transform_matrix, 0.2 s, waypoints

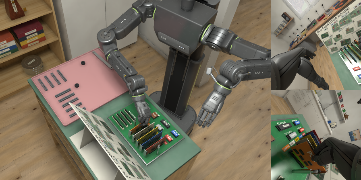R 553 119 97, 36 3 -93, 21 97 11, 0, tips 12 35 103, 20 42 105, 5 43 104, -8 35 47, -18 35 43. L 500 364 340, 0 0 -100, -100 0 0, 81, tips 13 10 103, 18 -89 104, 3 -90 105, -11 -90 102, -24 -88 86. Base. Camera 1150 473 1202, -52 -35 -78, -61 79 4
right matrix: -0.910 0.206 0.359 0.553 0.230 0.973 0.027 0.119 -0.343 0.107 -0.933 0.097; gripper: 0.000; thumb: 0.012 0.035 0.103; index: 0.020 0.042 0.105; middle: 0.005 0.043 0.104; ring: -0.008 0.035 0.047; little: -0.018 0.035 0.043
left matrix: 0.000 -1.000 -0.003 0.500 -1.000 0.000 -0.001 0.364 0.001 0.003 -1.000 0.340; gripper: 0.081; thumb: 0.013 0.010 0.103; index: 0.018 -0.089 0.104; middle: 0.003 -0.090 0.105; ring: -0.011 -0.090 0.102; little: -0.024 -0.088 0.086
base: 0.000 0.000 0.000

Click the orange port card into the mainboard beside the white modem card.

right matrix: -0.895 0.228 0.383 0.552 0.271 0.960 0.063 0.119 -0.353 0.161 -0.922 0.095; thumb: 0.020 0.074 0.075; index: 0.013 0.019 0.091; middle: 0.004 0.024 0.091; ring: -0.009 0.035 0.047
